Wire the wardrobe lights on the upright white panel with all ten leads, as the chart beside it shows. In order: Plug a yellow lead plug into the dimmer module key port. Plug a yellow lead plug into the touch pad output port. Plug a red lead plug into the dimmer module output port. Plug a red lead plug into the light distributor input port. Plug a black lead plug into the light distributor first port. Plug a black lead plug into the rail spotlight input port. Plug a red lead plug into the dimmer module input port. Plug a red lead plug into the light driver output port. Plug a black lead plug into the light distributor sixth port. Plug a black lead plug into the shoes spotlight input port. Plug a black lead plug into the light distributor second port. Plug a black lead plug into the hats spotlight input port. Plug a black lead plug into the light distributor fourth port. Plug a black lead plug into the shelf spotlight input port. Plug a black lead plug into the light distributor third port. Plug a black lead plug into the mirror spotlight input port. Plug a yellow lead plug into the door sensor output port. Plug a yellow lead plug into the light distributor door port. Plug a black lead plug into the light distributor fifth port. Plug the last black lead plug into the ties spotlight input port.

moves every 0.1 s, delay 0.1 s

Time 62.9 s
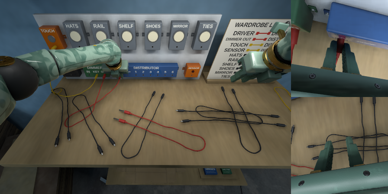C545 R579568335500587550600500500026e631523257 L467604389500588548600501499013e429541303 E500545

hold
hold
hold
L500495497
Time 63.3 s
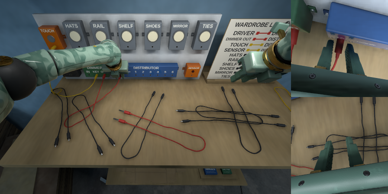C545 R579568335500587550600500500026e631523257 L468604389500587549600501499024e428541303 E500545

L500490494
L499484486500501500500
L498481477500502500500
L499482469500509500500e467481491
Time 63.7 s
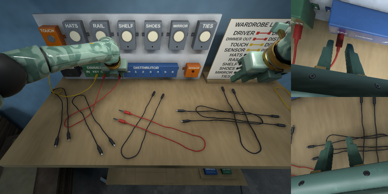C545 R579568335500587550600500500026e631523256 L467599384501587549600501498024e424538302 E500545

L499486463499518500484e460484486
L498490459499526500500
L497492458499531500500
L496494458499533501500
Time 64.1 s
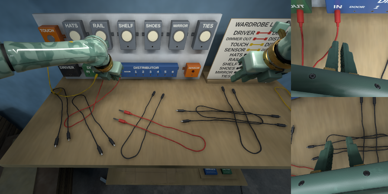C545 R579568335500587550600500500026e631523256 L467594369514587548595501470007e408532297 E500545

L495496458499533501500
L493498457498533502500
L489499457496534503500
L485499458494534506500
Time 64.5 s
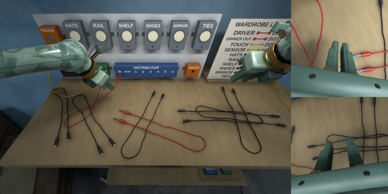C545 R579568335500587550600500500026e631523256 L464592351532588535571502429007e392534288 E500545

L481500459493533509500
L475500462494533511500
L469501467495534511500
L465501472496534512500
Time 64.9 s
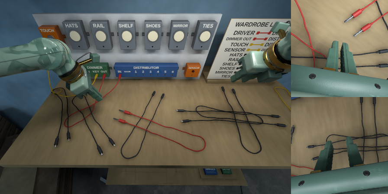C545 R579568335500587550600500500026e631523256 L455592335532594513530503405007e384534281 E500545

L462502476497533512500
L461502479499533509500e487497484
L462504479499533505500
L464508477499533501500
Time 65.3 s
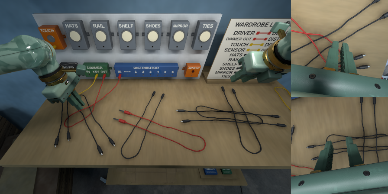C545 R579568335500587550600500500026e631524256 L439593326521598499482503402007e379534275 E500545

L468515476498534499500
L476522478495534494500
L484529481491533490500
L491530486488532489500
